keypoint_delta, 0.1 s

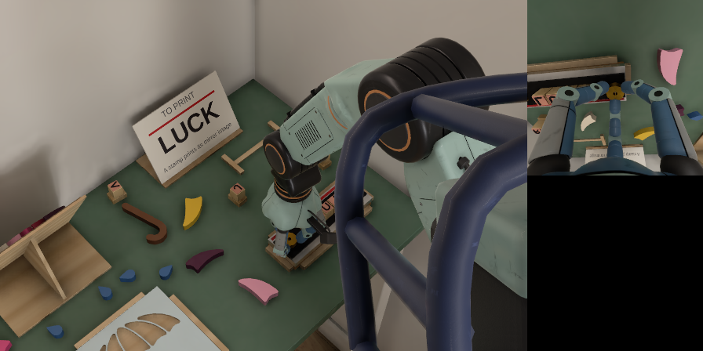R 52 1105 682, 0 100 1, -99 0 -14, 21, tips 0 -19 146, 16 9 146, -16 9 145. Camera 1152, 1 80 59, 100 -1 0

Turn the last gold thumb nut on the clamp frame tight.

R500500501484500483516500512t500510496i488493494m511494494
